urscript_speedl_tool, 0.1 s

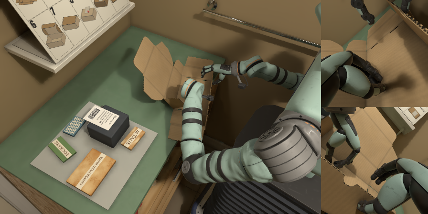R 237 804 820, -39 91 15, -84 -41 34, 46, tips 14 11 104, 18 70 106, 3 70 105. L 141 859 763, -1 99 11, 8 11 -99, 5, tips 13 -31 104, 18 -48 105, 4 -48 105. Base. Camera 1695, 2 77 63, 100 -3 0

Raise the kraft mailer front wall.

speedl(in_tool([-0.005, -0.052, -0.035, -0.24, -0.02, 0.00]), a=5) # right
rq_move(104) # right
set_thumb([0.002, -0.013, -0.010]) # right
set_index([0.000, 0.000, 0.000]) # right
set_middle([0.000, 0.000, 0.000]) # right
speedl(in_tool([0.006, 0.002, -0.003, 0.00, 0.00, 0.00]), a=5) # left
rq_move(198) # left
set_thumb([0.000, 0.000, 0.000]) # left
set_index([0.000, 0.000, 0.000]) # left
set_middle([0.000, 0.000, 0.000]) # left
set_base([0.000, 0.000, 0.00])
